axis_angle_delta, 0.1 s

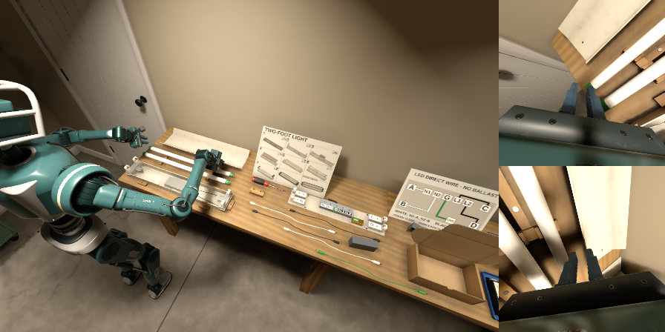R 589 -423 71, 57 -12 -81, 82 1 57, 18. L 548 67 107, 63 3 -78, -65 -53 -55, 18. Base. Camera -146 -892 1050, 61 24 -76, 39 -92 1

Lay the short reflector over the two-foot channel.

right position: 0.7 -0.7 -0.9; rotation: -0.50 -0.85 -0.19 2.0
left position: 1.2 -3.1 -0.6; rotation: 0.73 0.16 -0.67 9.0
base: 0.0 0.0 0.0
